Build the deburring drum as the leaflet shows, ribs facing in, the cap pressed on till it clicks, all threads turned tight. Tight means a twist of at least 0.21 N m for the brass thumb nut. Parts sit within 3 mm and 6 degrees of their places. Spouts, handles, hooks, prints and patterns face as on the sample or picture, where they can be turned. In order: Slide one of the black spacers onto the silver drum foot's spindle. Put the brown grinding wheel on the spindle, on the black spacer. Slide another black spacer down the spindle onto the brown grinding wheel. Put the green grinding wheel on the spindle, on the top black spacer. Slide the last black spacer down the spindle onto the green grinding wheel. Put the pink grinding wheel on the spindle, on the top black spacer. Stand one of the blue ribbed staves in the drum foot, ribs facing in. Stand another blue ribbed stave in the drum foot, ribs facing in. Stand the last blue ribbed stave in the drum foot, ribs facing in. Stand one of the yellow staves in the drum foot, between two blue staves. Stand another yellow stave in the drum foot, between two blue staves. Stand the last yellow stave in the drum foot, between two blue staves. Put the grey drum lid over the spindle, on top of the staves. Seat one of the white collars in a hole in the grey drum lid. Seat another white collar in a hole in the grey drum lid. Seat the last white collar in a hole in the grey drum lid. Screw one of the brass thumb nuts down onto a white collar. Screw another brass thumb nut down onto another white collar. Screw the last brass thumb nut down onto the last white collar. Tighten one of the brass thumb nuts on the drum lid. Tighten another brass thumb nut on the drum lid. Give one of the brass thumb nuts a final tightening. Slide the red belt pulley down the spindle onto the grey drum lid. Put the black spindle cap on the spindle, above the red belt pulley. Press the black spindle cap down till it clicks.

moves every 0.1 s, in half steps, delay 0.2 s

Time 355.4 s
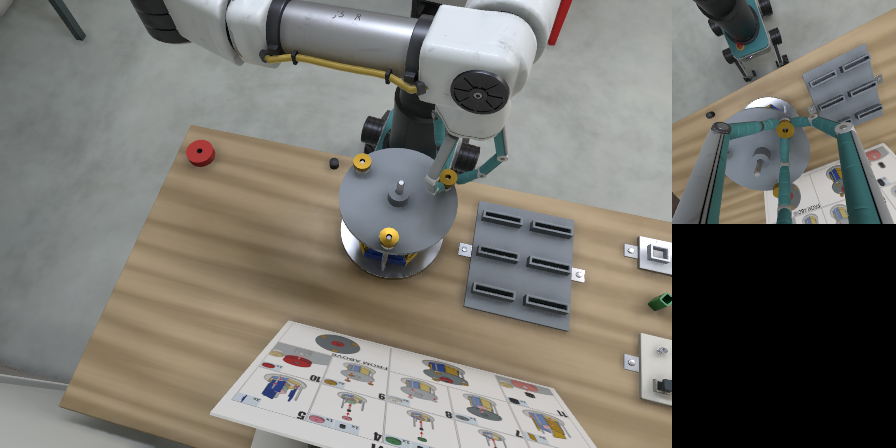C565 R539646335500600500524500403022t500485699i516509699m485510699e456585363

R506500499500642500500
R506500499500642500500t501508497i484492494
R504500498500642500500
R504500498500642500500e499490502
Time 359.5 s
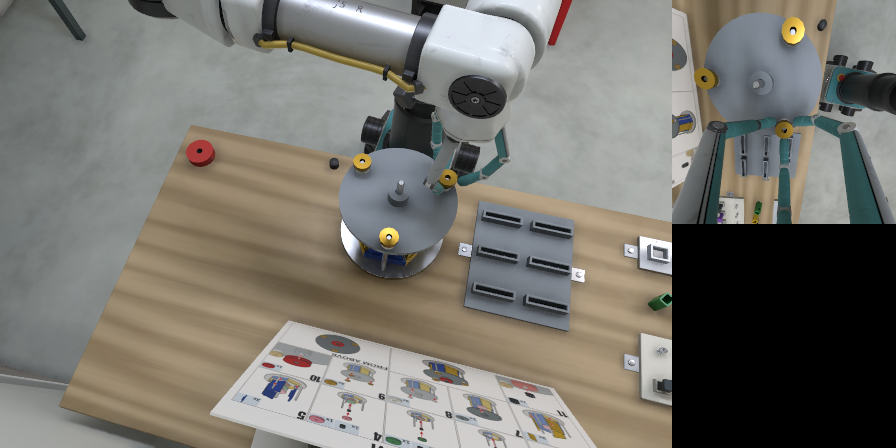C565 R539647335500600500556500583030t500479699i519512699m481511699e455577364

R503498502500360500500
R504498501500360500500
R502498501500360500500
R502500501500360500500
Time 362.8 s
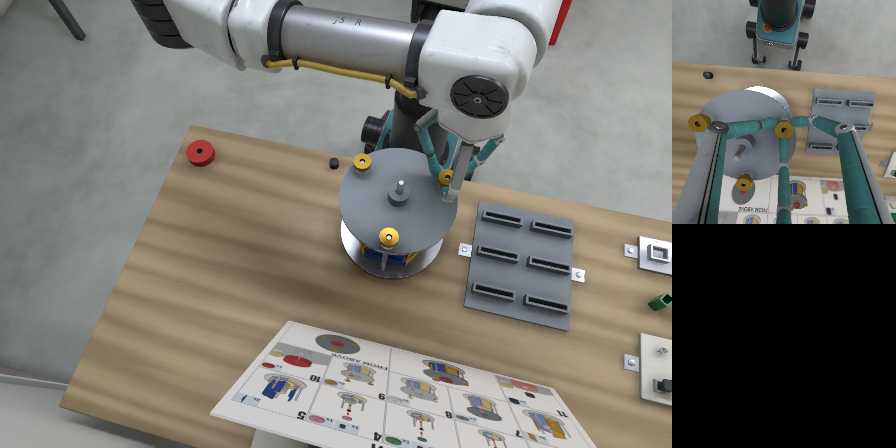C565 R539647335500600500575500434025t500482699i517509700m483509699e456586363

R503500502500630500500t500506497i489494497m507495497
R503500502500644500500t500507497i489494496m508494496
R503498502500648500500i491495497m507494497
R503498502500648500500
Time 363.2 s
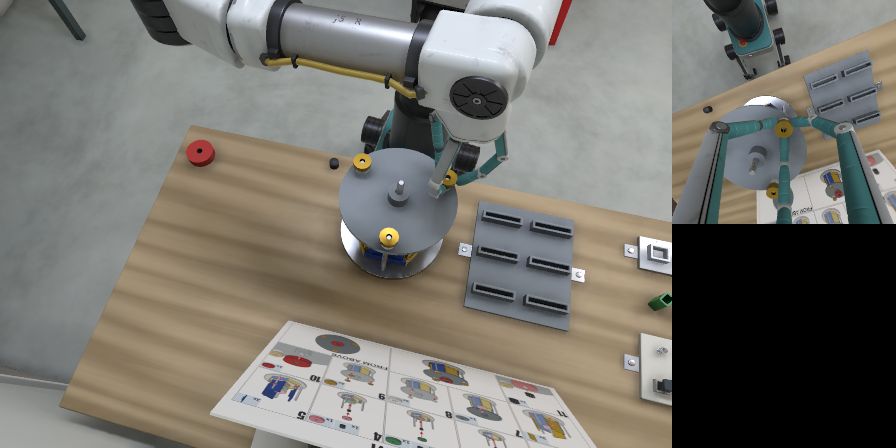C565 R539647335500600500531500405022t500482699i515509700m485509699e456585363

R503498502500648500500
R503498502500648500500i492494497
R503498502500650500500
R503498502500650500500
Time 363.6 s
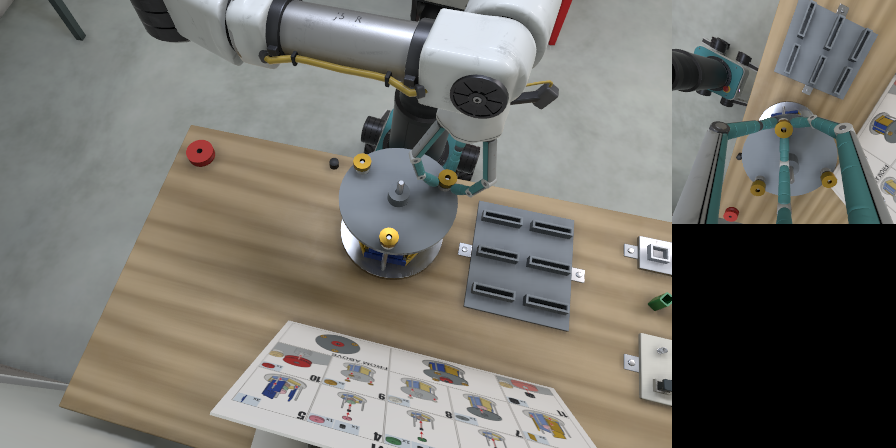C565 R539647335500600500451500413022t500483699i515509699m485509699e456584363

R503498502500650500500
R503498500500648500500m506493497
R503498500500648500500
R503498500500650500500
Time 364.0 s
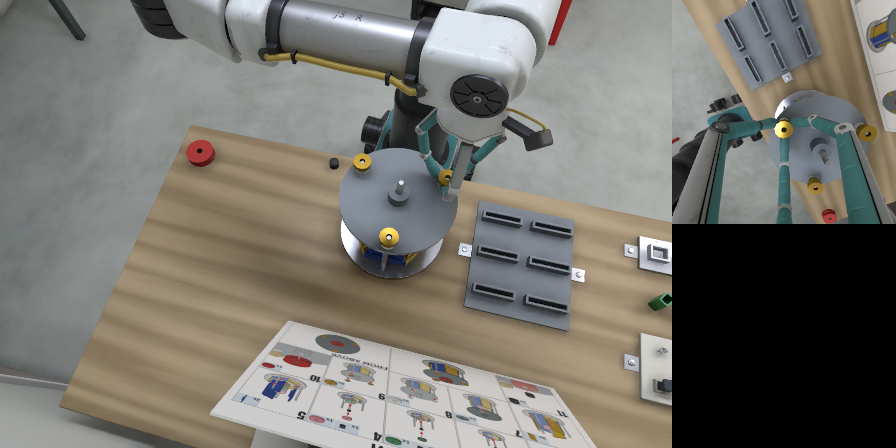C565 R539647335500600500403500477022t500483699i515509699m485509699e456583363

R503498500500650500500e498486503
R503498500500650500500
R503498500500650500500t500507498m507492497
R504498501500650500500t500508497i490493496m509491496
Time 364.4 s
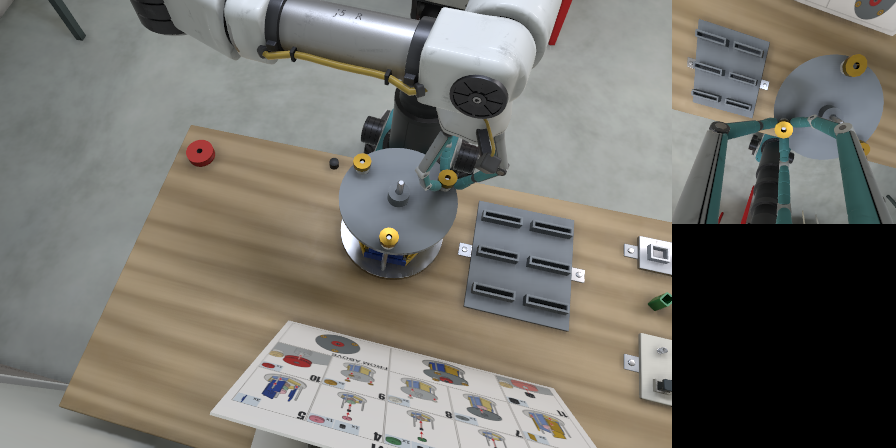C565 R539647335500600500417500556022t500482699i515509699m485509699e456582363

R502498501500650500500t500509497i489491496m510490496
R502498501500648500500t500510497i488491495m511490495
R502498501500648500500
R503498500500648500500t500508497i491492496m509491496
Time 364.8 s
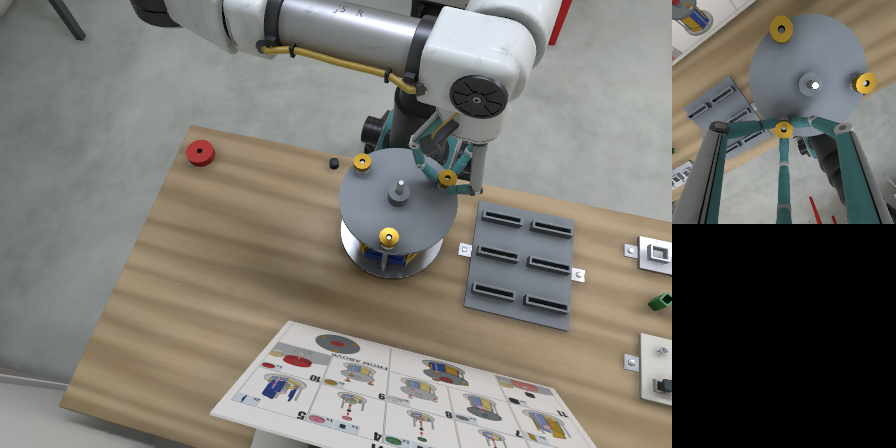C565 R539647335500600500486500599022t500483699i515509699m485509699e456580364

R503498500500650500500t500507498i493494497m506493497
R503498500500650500500i492493497m507492497e498484503
R502498501500650500500t500508498i490492497m508491497
R502498501500650500500t500510497i488492496m509490496
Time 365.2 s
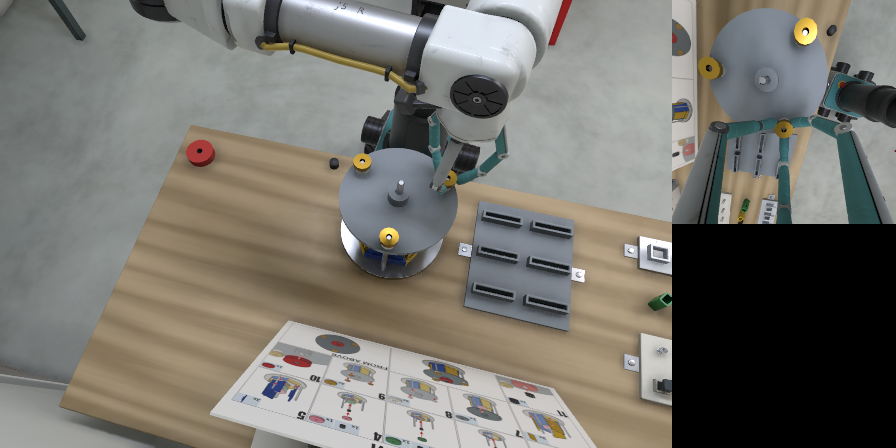C565 R539647335500600500563500578022t500483699i515509699m485509699e455578364

R502498501500650500500i488491496m510490496
R502498501500642500500
R502498501500602500500t500507498i493494497m506493497
R502498501500558500500t500508498i492494497
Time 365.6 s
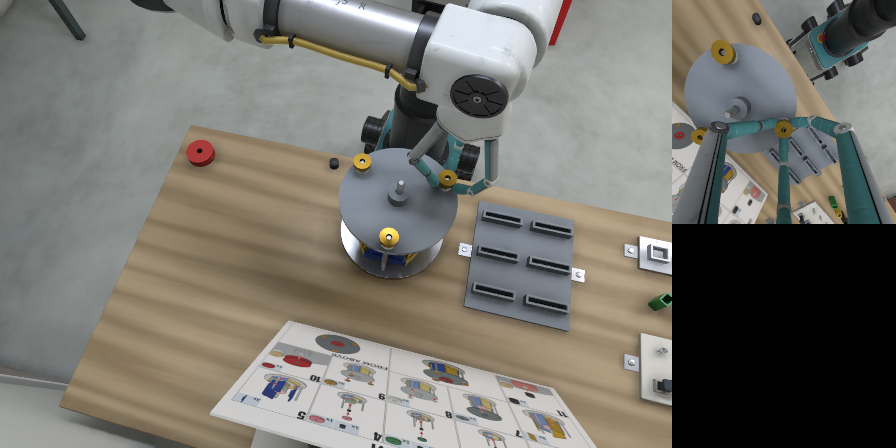C565 R539647335500600500600500506022t500482699i515508699m485508699e456575364

Rt500509497i491493496m508491496
Rt500507498i493494497m506493497
hold
hold
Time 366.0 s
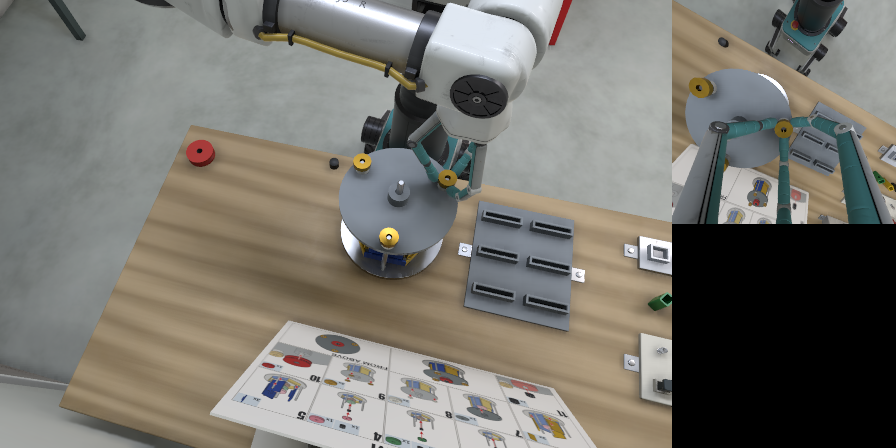C565 R539647335500600500596500471022t500482699i515508699m485508699e456574364

R502498501500496500500t500504499i496497499m503496499
R502498501500486500500t500500499i499500500m501500500
R502498501500450500500t500499500i501500500m499500500
R502498501500410500500t500498500i502500500m499500500
R502498501500378500500i502500500m498501500
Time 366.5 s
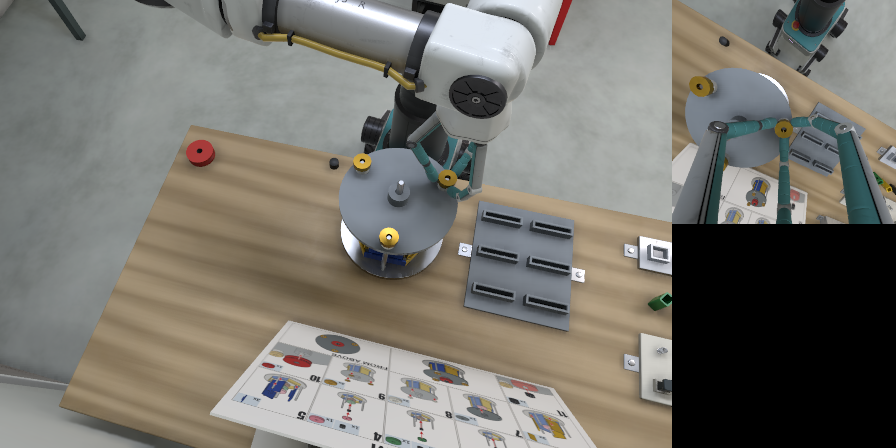C565 R539647335500600500597500475024t500481699i516510699m484509699e455574364

R502498501500364500500t500498500
R502498501499362502500
R503498500499360502500i501501500m499501500
R504498501499360502500m499501500e501508498
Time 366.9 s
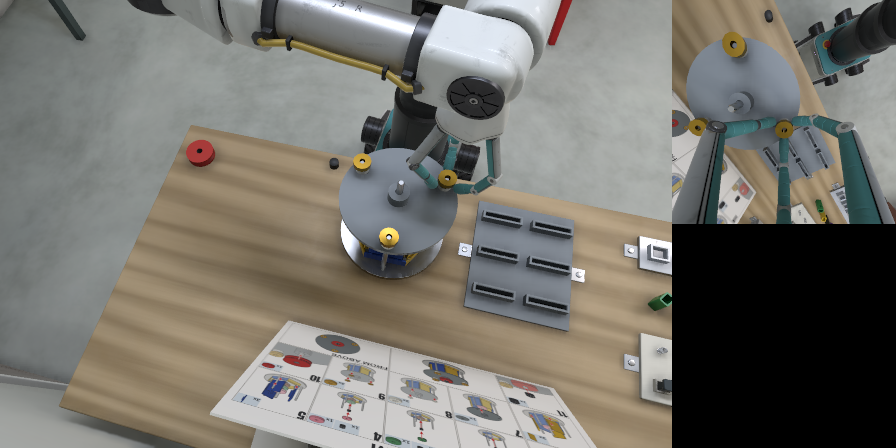C565 R539647335501600500593499538028t500479699i518510700m482510699e455576364

R504498501500360500500i501501500
R503498502500360500500t500499501
R502500501500360500500m499500500
R502500501500360500500
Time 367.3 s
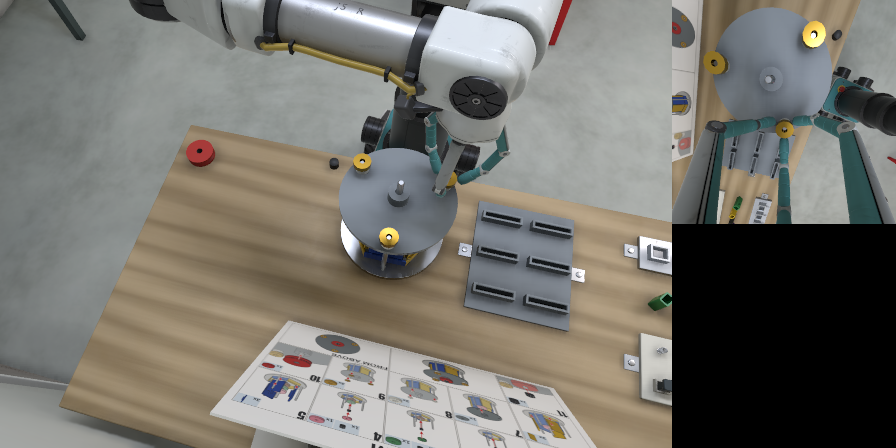C565 R539647335500600500540500592031t500479699i519511700m481511699e455578364

R502498501500358500500
R503498502499358502500
R503498502497358500500
R503498502500360500500
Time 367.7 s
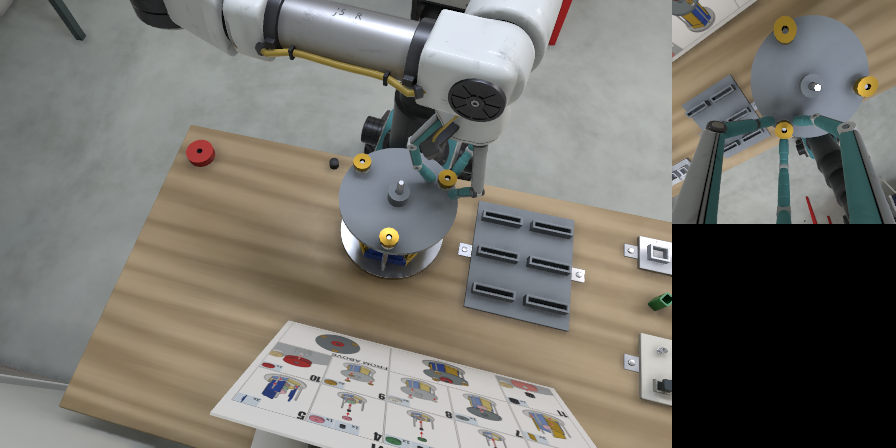C565 R539647335500600501463499593032t500478700i519511700m480511699e455580364

R504498501500360500500
R503498500500360500500
R503498500500360500500
R502498501500360500500
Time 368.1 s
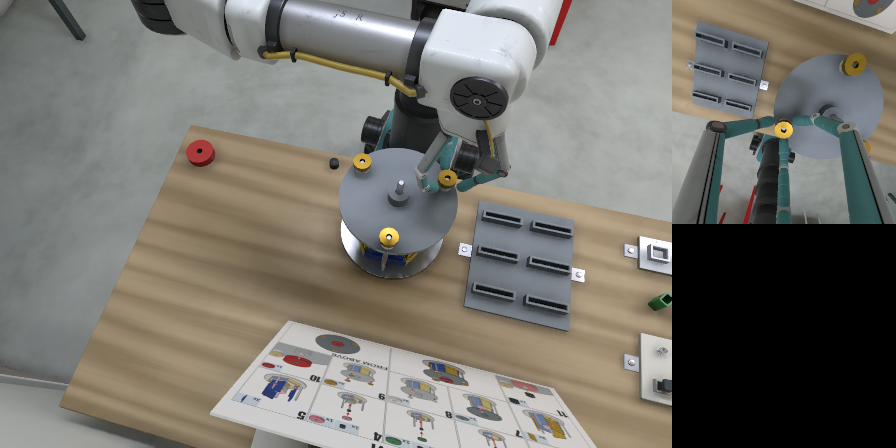C565 R539647335500600500408500540032t500478700i519511700m480511699e456582363

R502498501500360500500
R503498502500360500500
R503498502500360500500
R503498502500360500500
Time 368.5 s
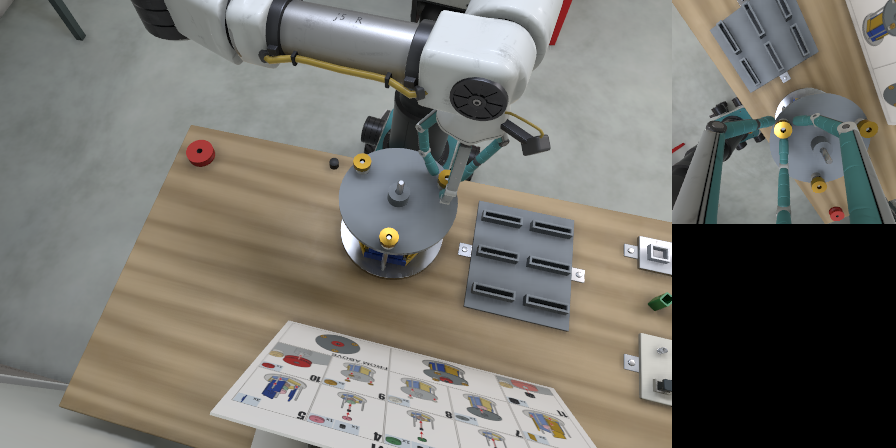C565 R539647334500600500407500464032t500478700i519511700m480511699e456583363

R502500501500358500500
R502500501500358500500e496502502
R502498501500360500500
R502498501500360500500
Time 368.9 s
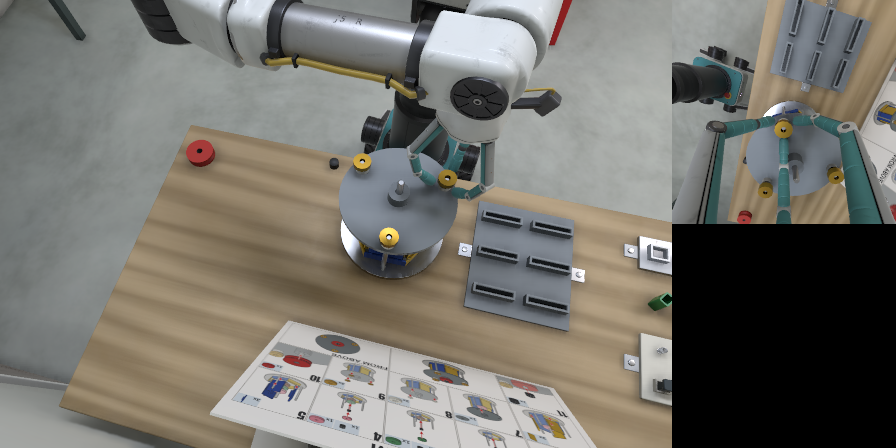C565 R539647335500600500459500409032t500478700i519511700m480511699e456585363

R503498502500360500500
R503498502500360500500
R503498500500366500500
R503498500500402500500
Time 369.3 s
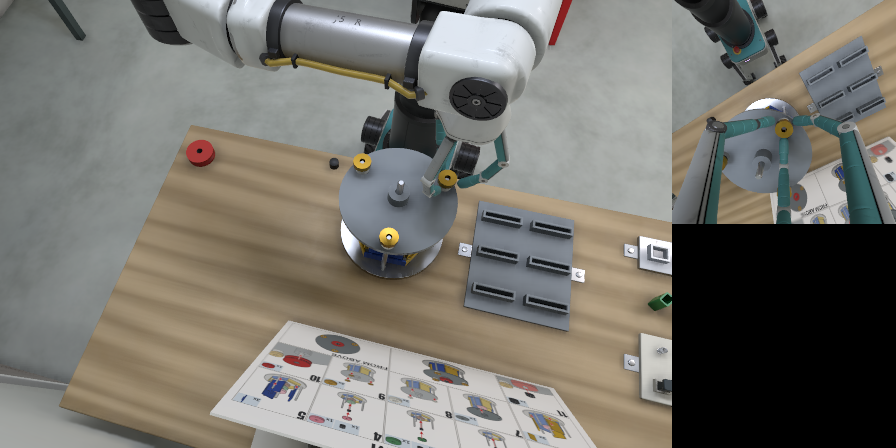C565 R539647335500600500535500406032t500478700i519511700m480511699e456585363

hold
hold
R503498502
hold
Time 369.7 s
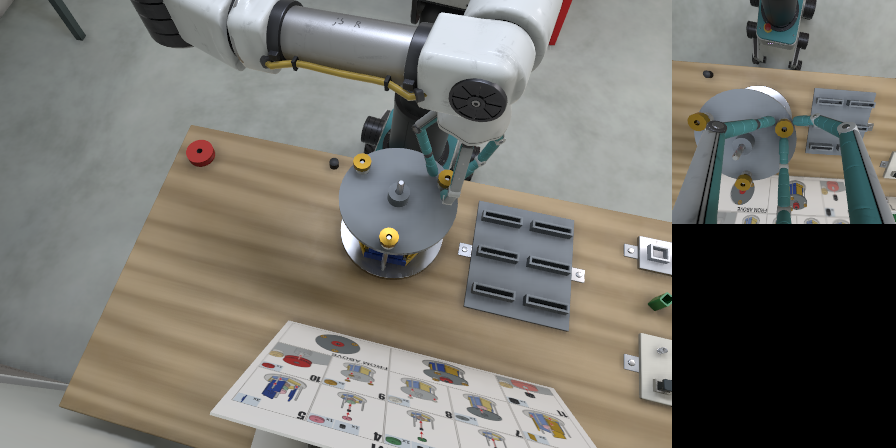C565 R539647335500600501577500436032t500478700i519511700m480511699e456586363

hold
R503498502500502500500t500506500i495497500m504498500
R503498502500506500500
R502498501499512502500t500506500i495497500m504498500
R503498500499526502500t500500499i500500499m504498500
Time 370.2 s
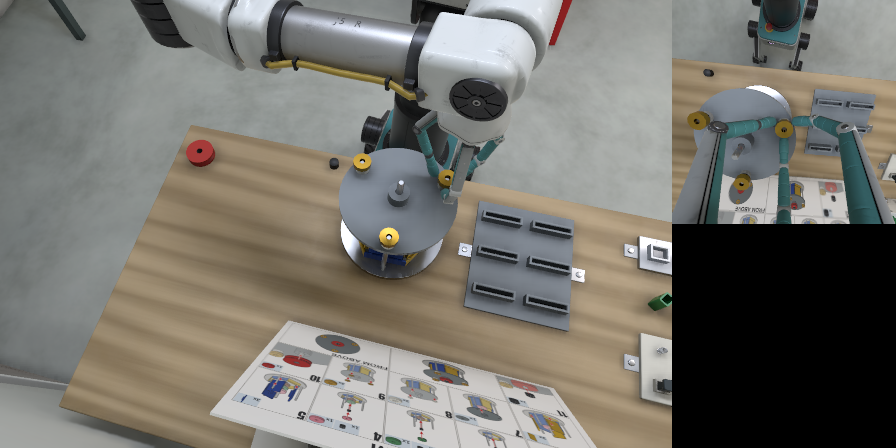C565 R539647335500600501577500437026t500481700i517510700m483510699e456586363

R503500500499562502500t500503499i497498499m502499500
R503500500500600500500t500508498i491495497m505496498
R502498501500630500500t500511497i487495496m508494496
R502498501500642500500i487496496
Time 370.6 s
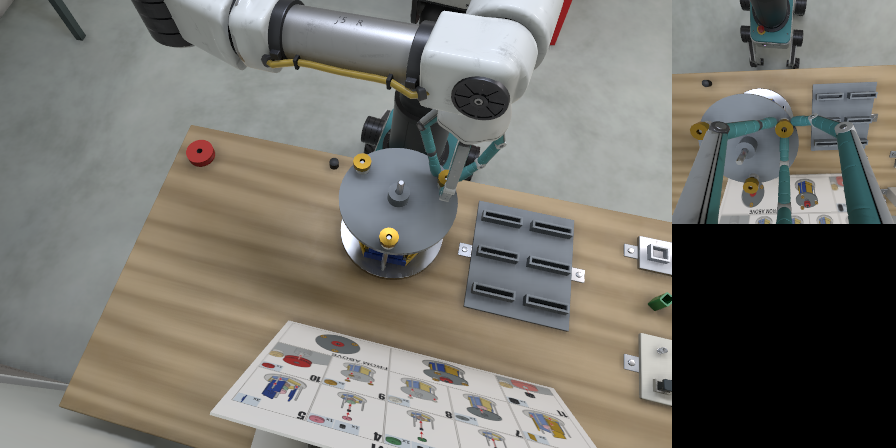C565 R539647335500600500563500423024t500482700i517508700m485509700e456586363

R503498500500648500500t500510497i485495496m509493496
R503498500500648500500t500511497i484495495m511492496
R503498500500650500500t500512496i484494494m512491495
R502498501500650500500i484494495e495488504
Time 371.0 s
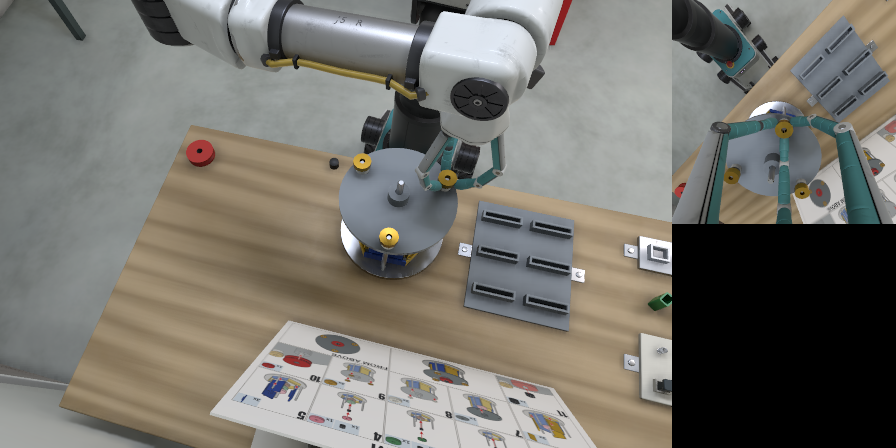C565 R539647335500600501491501400022t500483700i515508699m485509699e456585363

R502498501499650502500m513492495
R502498501499650502500
R502498501500648500500
R502498501500648500500
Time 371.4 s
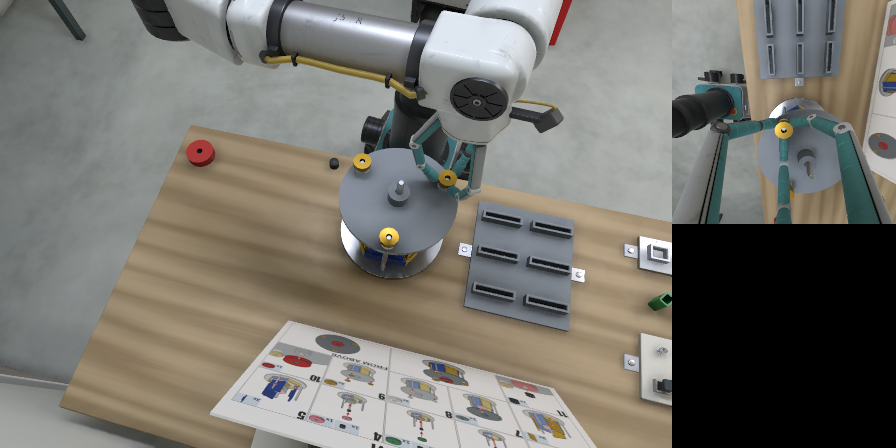C565 R539647335500600500420500440021t500483699i515508699m485509699e456584363

R500498500500648500500t500508498i489497497m509493497
R502498501500650500500
R502498501500650500500
R502498501500650500500
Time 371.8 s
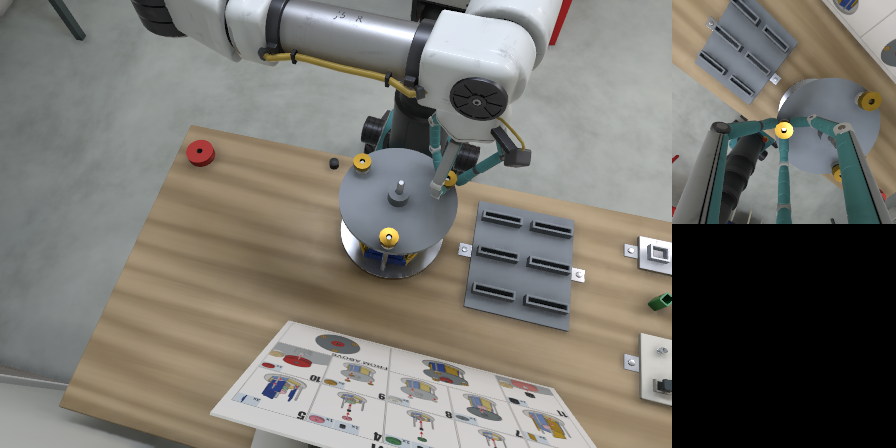C565 R539647335500600500402500518022t500483699i515508699m484509699e456582363

R502498501500650500500
R503498502500650500500
R503498502500650500500e495486504
R503498502500648500500
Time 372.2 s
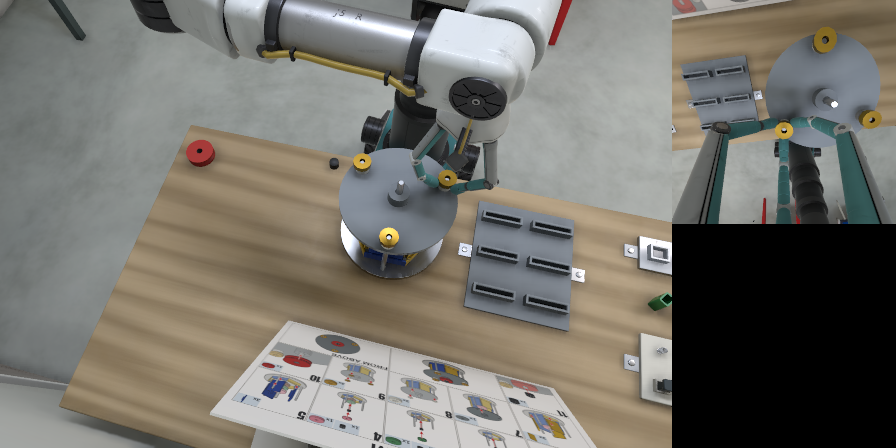C565 R539647334500600500447500585022t500483699i515509700m484509699e455581363

R503498502502648501500
R503498502502648501500m511494496
R504498501500650500500
R504498501500650500500
